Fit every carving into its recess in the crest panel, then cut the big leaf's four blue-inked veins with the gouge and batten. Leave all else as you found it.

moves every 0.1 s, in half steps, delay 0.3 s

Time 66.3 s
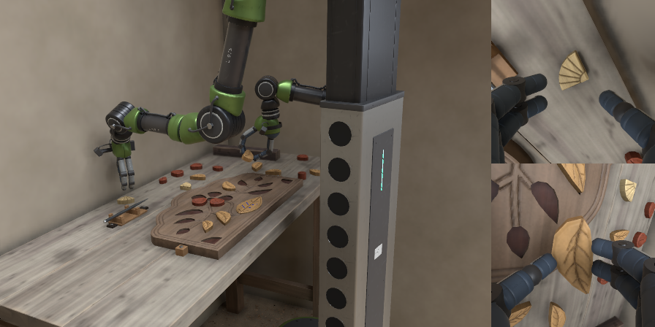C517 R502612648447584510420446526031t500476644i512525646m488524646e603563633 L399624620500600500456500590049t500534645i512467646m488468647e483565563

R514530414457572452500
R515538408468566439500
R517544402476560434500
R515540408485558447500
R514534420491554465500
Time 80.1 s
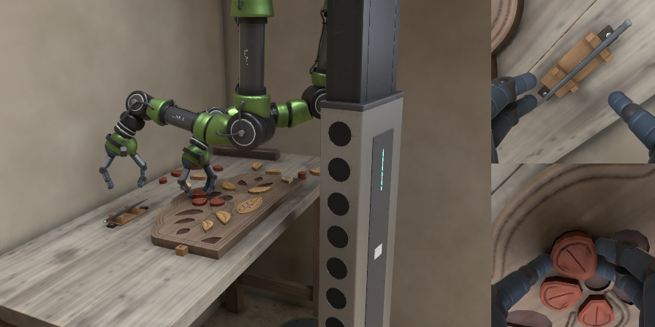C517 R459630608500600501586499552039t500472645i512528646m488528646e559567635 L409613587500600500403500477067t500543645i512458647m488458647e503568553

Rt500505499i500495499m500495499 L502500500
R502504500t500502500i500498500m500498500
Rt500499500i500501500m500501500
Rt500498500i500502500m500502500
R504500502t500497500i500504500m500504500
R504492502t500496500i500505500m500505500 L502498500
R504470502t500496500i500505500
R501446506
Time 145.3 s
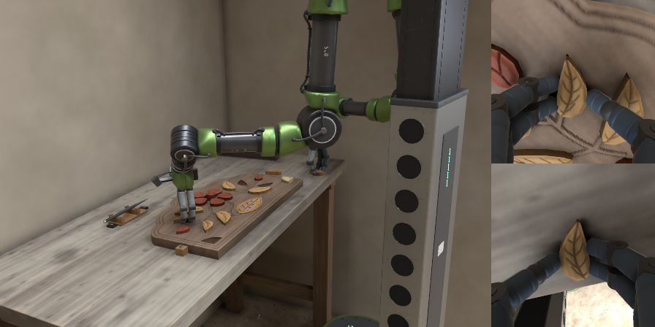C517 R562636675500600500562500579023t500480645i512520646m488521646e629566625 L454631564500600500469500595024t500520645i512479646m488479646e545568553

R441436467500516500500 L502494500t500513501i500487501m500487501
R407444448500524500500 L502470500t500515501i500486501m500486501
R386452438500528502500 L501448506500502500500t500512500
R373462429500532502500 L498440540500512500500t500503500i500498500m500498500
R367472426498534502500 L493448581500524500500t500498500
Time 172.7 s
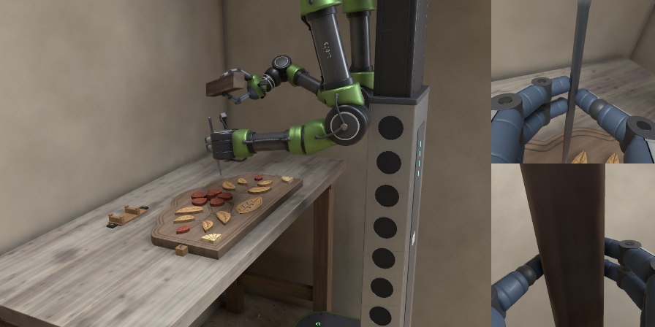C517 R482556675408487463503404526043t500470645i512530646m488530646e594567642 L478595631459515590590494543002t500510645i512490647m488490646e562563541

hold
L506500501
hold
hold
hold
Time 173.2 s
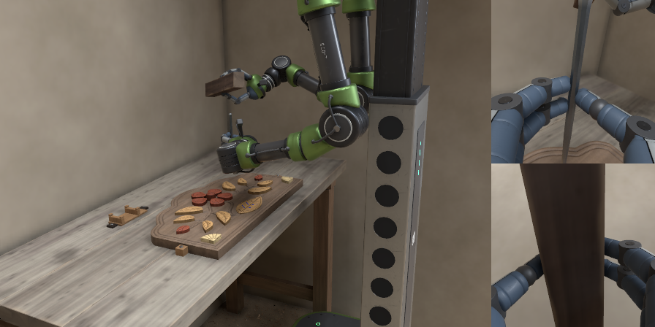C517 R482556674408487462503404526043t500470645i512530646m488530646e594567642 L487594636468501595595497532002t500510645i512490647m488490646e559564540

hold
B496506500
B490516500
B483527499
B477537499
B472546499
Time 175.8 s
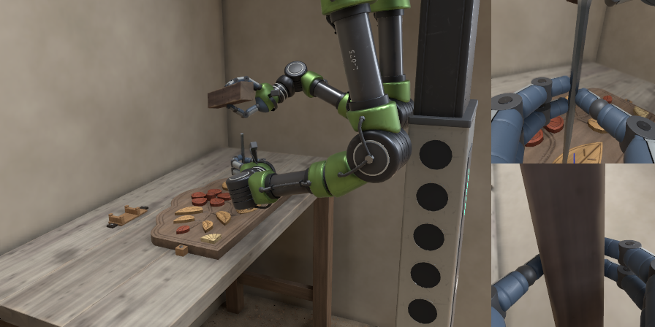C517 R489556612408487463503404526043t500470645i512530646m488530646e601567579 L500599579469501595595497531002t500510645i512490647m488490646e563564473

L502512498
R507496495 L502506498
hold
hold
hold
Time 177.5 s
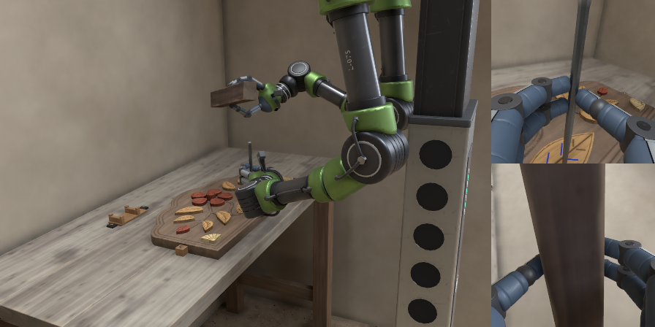C517 R490556612408487464504403526043t500470645i512530646m488530646e602567577 L502604580469501595595497531002t500510645i512490647m488490646e561564473

R499730488582500491500
R503642488551500494500 L498496498
R506442499482498502500 L496492498
R505324507443498506500
R500346504451498507500 L498500500
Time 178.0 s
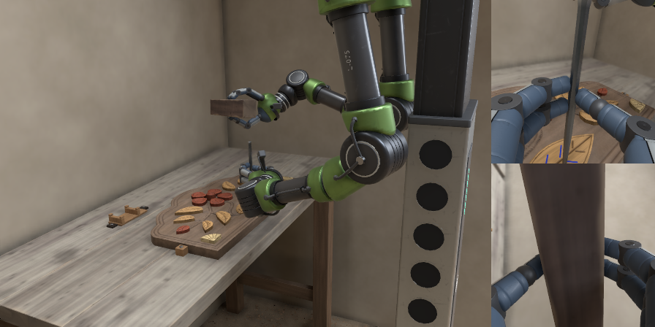C517 R489576612407497462502400503043t500470645i512530646m488530646e606566575 L502604581469501595595497531002t500510645i512490647m488490646e561564473

R499502494502498500500 L500506498
R495674487561500493500
R500692486567500492500 L500500498
R505524494510500499500 L498492498
R507352505451500507500 L496490498
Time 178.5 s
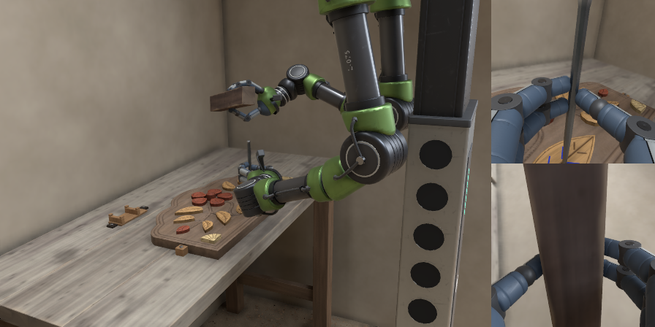C517 R489560613408488463504402521043t500469645i512530646m488529646e602567578 L501604581469501595595497531002t500510645i512491647m488490646e560564474

R503324506443498508500 L494496497
R498424500475498503500 L498504498
R495604489539498496500 L500506498
R498714484575500492500
R503602490537500496500 L498496498
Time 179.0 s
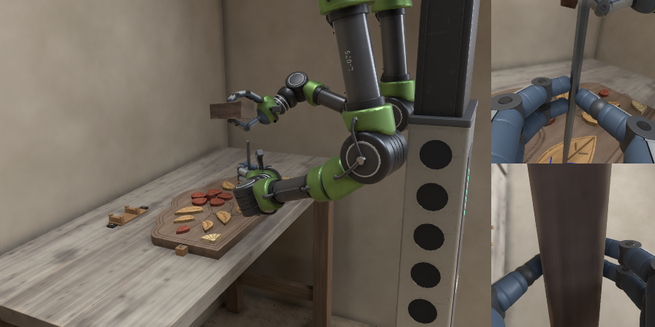C517 R489563613407490464504402518043t500469645i512530646m488529646e603566577 L500603580469501595595497531002t500510645i512491646m488490646e561564474

R508404501470498503500 L496490496
R505318507441498507500 L494492497
R500364504457498505500 L498502498
R497536494514498498500
R496700485571500492500
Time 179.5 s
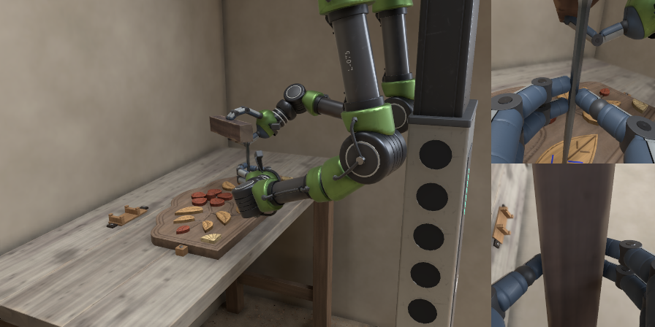C517 R488571612407494463503401510044t500469645i512531646m488529646e603566577 L500604580469501595595497531002t500510645i512491646m488490646e560564474

R502668486559500493500 L500498498
R506480497496500502500 L498492498
R507332507445498508500 L496492498
R501332506447498508500 L496498498
R498460498488498501500 L498504498
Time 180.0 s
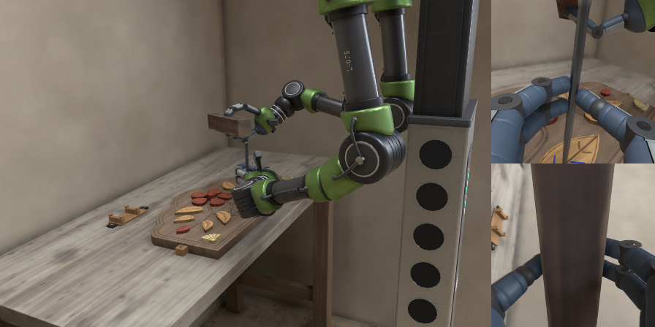C517 R487582611407500462501400497044t500469645i512532646m488529646e605566576 L499604580470501595595497531002t500510645i512491646m488490646e560564475

R495638487549500493500
R498706484573500492500 L500500498
R503564492524498499500 L498494498t500484493m500518491
R506374505461498506500 L496492498
R503320508443498508500i500470490m500476492 L494494497
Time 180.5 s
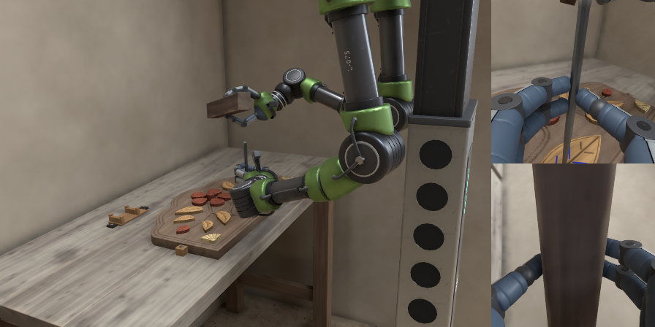C517 R486573611407495463502400507044t500469645i512531646m488528646e605566577 L499604580469501595595497531002t500510645i512491646m488490646e560564475

R500390502465498504500 L498502498
R497570492525500497500
R498712482575500492500 L502502500
R502636486549500495500 L500496500
R506440499481498504500 L496488502
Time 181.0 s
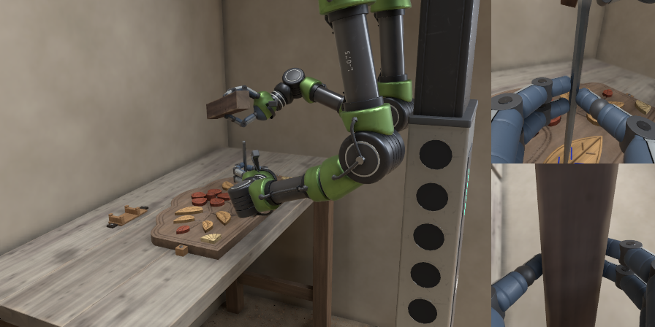C517 R486562612408490463503402519044t500469645i512531646m488528646e602567579 L498604580469501595595497531002t500510645i512491646m488491646e560565476

R503322512443498508500 L492486503t500482492
R492342515451498507500 L487492507
R491418511 L489502505
R491470505 L494508503
L500510500
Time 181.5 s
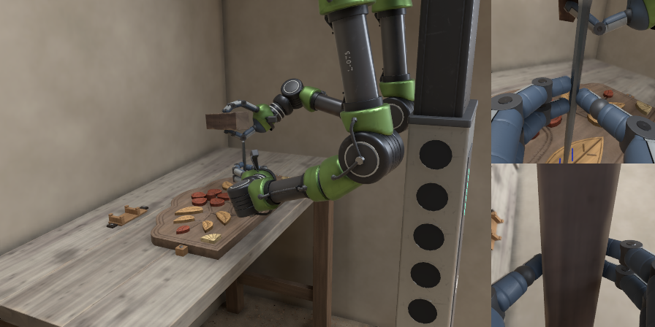C517 R485566611407491463503401515044t500469645i512531646m488528646e601567579 L497603580469501595595497531002t500510645i512491646m488491646e559565476

L502506498
R502496498500500502500
hold
hold
R502496498
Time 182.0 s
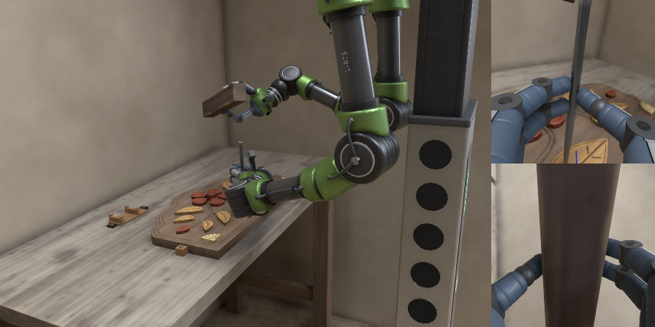C517 R484560613408488463504402522044t500469645i512531646m488528646e599567581 L496604581469501595595497531002t500510645i512491646m488491646e558565477

R502488496506500503500 L500494498
R503482492509500505500 L500490498
R503476490513502508500 L500494496
R503496490521502508500 L502500498
R501608488554502502500 L502504498
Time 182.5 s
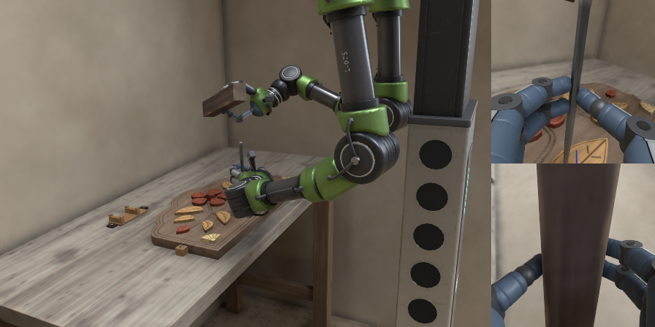C517 R484559613408488463504402521044t500469645i512531646m488528646e599567581 L495604581469501595595497531002t500510645i512491646m488491646e558565477

R500722484589500494500
R501640488553500494500 L500498500
R506440499482500502500 L500492504
R507320509443500508500
R505340511449498506500 L500498504
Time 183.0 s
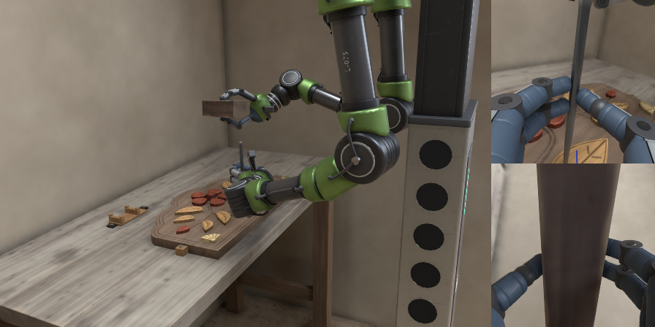C517 R483576611408498462506401490044t500469645i512531646m488528646e605566578 L495604581469501595595497531002t500510645i512491646m488491646e558565477

R502494502500498500500 L502504502
R499670494559498493500 L502506500
R501690488567500494500 L502500500
R506522497510500499500 L500494502
R507348507451500507500 L500490504
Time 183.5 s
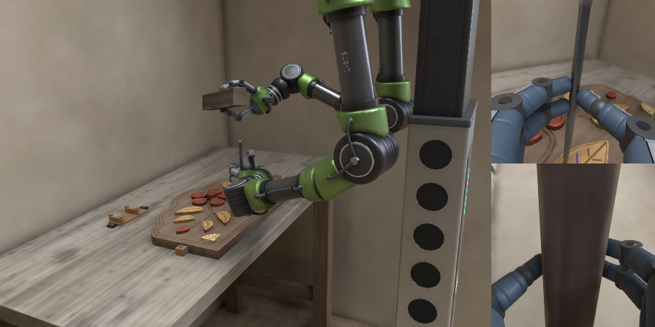C517 R483562612408491462508400506044t500469645i512531646m488528646e602567579 L495604581469501595595497531002t500511645i512491646m488491646e558565477

R505320511443498508500 L499494506
R503418508475498503500 L502502502
R500602498537498496500 L502506500
R499714490575500492500 L502502498
R503602490535500496500 L502496500
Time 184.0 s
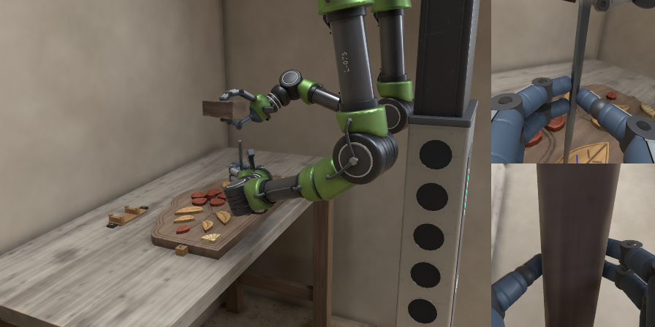C517 R483559612408489463508401509044t500469645i512531646m488528646e600567580 L495604582469501595595497531002t500511645i512491646m488491646e557565478

R508404501469500505500 L500490504t500481491i500516493m500516492
R507316509441498507500 L499492506
R503358510 L500500504
R502532502512498499500 L500506500
R499698492569500492500
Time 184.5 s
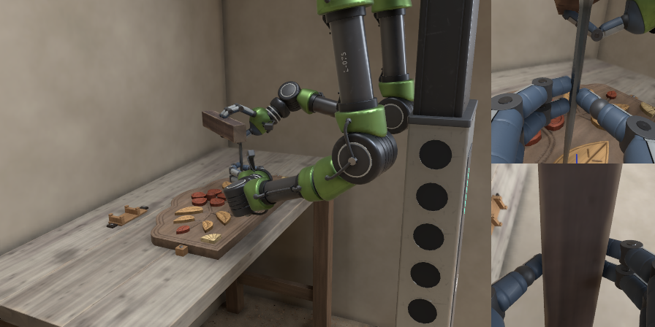C517 R483569613407494463507400499044t500469645i512531646m488528646e601567580 L495603583469501595595497531002t500510645i512491646m488491646e557565478

R503668490559500493500 L502498500
R506480497496498502500 L502492502
R507328507447498508500 L502490504
R503326512445498508500 L500498504
R501454506488498501500 L500504502
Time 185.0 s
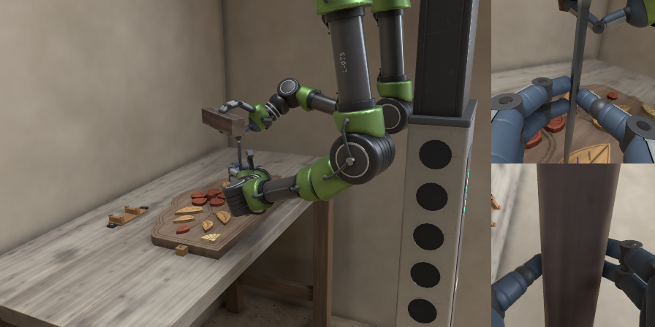C517 R483579613408500462506401487044t500469645i512532646m488528646e603567579 L495604583469501595595497531002t500510645i512491646m488491646e556566478

R498638496549500493500 L502506500
R501708488573500492500 L502502500
R505564493522500499500 L502496502
R508372503459500505500 L502490504
R507316511441498507500 L500492504
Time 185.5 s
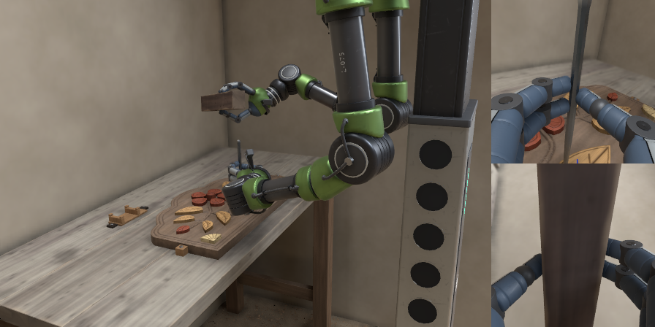C517 R482564615408492462507400503044t500469645i512531646m488528646e600567581 L494604584469501595595497531002t500510645i512491646m488491646e556566478

R503386510465498504500 L500502502
R500568500525498497500 L500506500
R499712490575500492500 L502504500
R503638490549500495500 L506494505
R506438499481500504500 L511486513
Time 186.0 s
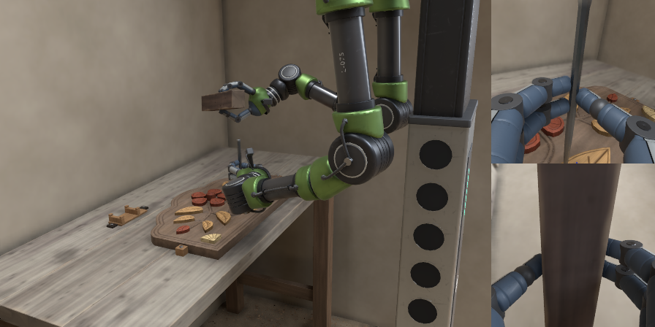C517 R483559615408489463508401510044t500469645i512531646m488528646e598567582 L494604585469501595595497531002t500510645i512491647m488491646e555566478

R514318522443498508500 L515484524
R523338543449498508500 L518492534
R527414543 L517502530
R521466531 L512508519
L507510507
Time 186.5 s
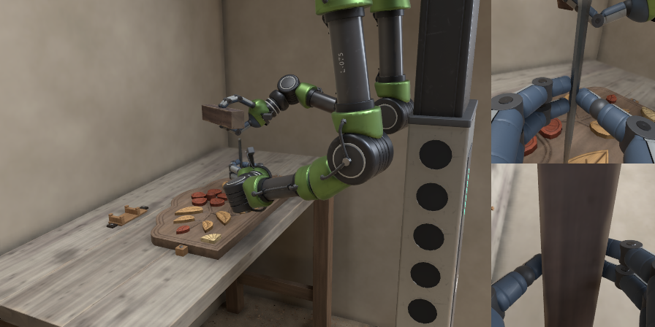C517 R483562616408491463508400506044t500468645i512531646m488528646e598567582 L495603587469501595595497531002t500510645i512491647m488491646e554566478

hold
R504496498500500500500
hold
hold
L500498500
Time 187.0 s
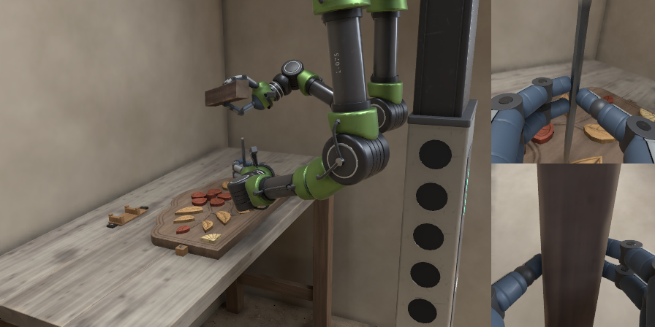C517 R486556621408487463509401513044t500468645i512531646m488528646e596568583 L497604590469501595595497531002t500510645i512491647m488491646e553566478

R500496500 L500494500
L500490500
R498496500502500500500 L500494500
R498518498510502499500 L502500498
R497624494547502495500m500477493 L502504498
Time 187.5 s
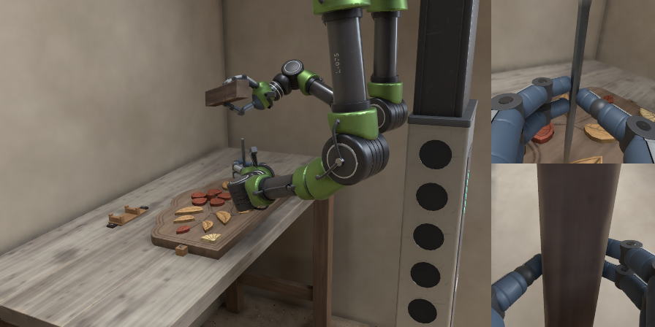C517 R486556622408487463509401513044t500468645i512531646m488528646e595568584 L497604591469501595595497531002t500510645i512491647m488491646e553566478

R498734486582502491500
R503644488549500493500 L502496496
R506442499482500502500 L503492494
R509320505443498506500 L503490494
R508340501449498506500 L503500494
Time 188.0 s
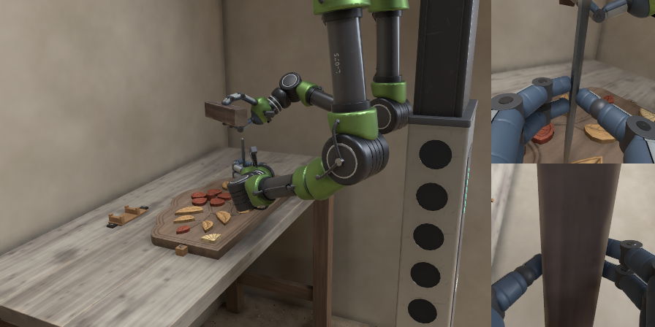C517 R484579621408500462506401486044t500469645i512532646m488528646e600567580 L497604591469501595595497531002t500510645i512491646m488491646e553566478

R507494491500498500500
R502668484559500493500 L502504498
R502690484567500492500 L502498496
R505522493510498499500 L503494494
R508348503451498507500 L503492492
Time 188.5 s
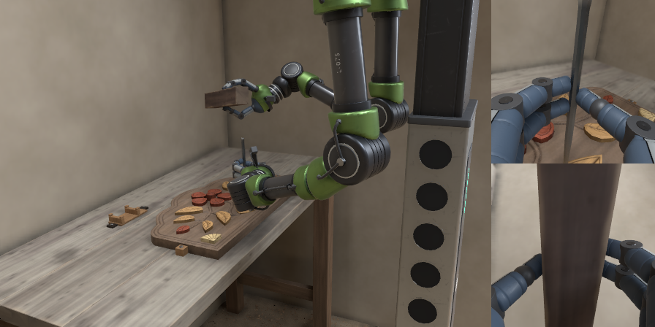C517 R485566621408493463507400500044t500468645i512531646m488528646e598567581 L497604590469501595595497531002t500510645i512491647m488491646e553566478

R507320505443500508500 L503494494
R506418497475498503500 L502504496
R504596486535500496500
R502716480575498492500 L502502498
R504616486541500497500 L504496496
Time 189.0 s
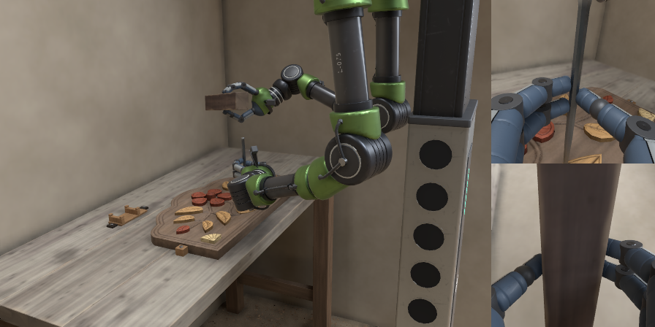C517 R485559621408490463508401509044t500468645i512531646m488528646e597567582 L497604589469501595595497531002t500510645i512491647m488491646e554566477

R506414501473500505500 L505492493
R507314507441500507500
R508346503 L503500494
R507510491504498498500 L502506496t500481490m500515493
R502676484561498493500
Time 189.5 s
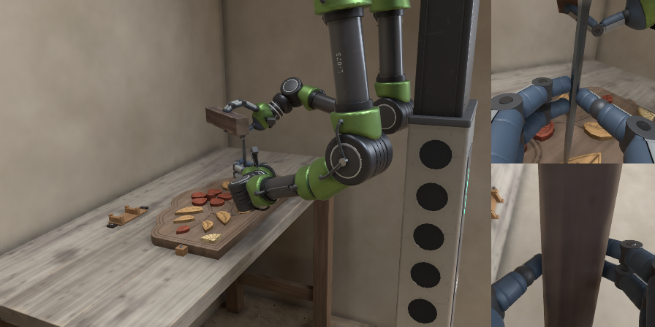C517 R485565620407492463508400501044t500468645i512531646m488528646e599567581 L497603588469501595595497531002t500510645i512491647m488491646e554566477

R502694482567498492500 L502500496
R505526493512498499500 L503494494
R507348505453500507500 L505490493
R507316505441500507500 L503494494
R506404497469498505500 L502504496
